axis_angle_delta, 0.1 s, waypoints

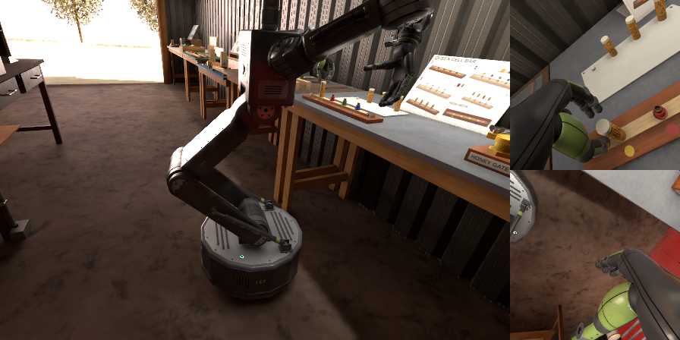R 288 -306 1011, -87 -17 -47, 50 -30 -81, 96, tips 15 -12 123, 21 106 124, 4 106 125, -13 107 122, -28 104 102. L 405 301 947, 5 -2 -100, -97 -22 -4, 36, tips 15 -21 124, 24 -72 125, 7 -72 125, -10 -40 65, -21 -39 59. Base. Camera -233 -1052 1132, 19 87 -45, 98 -19 5

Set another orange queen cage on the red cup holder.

right position: 0.0 -0.1 0.0; rotation: 0.72 -0.68 0.12 0.4
left position: 6.9 -0.8 1.2; gripper: 3.6; thumb: 0.0 0.0 0.0; index: -0.1 0.0 0.0; middle: 0.0 0.0 0.0; ring: 0.0 0.0 0.0; little: 0.0 0.0 0.0
base: 0.1 0.0 -0.1
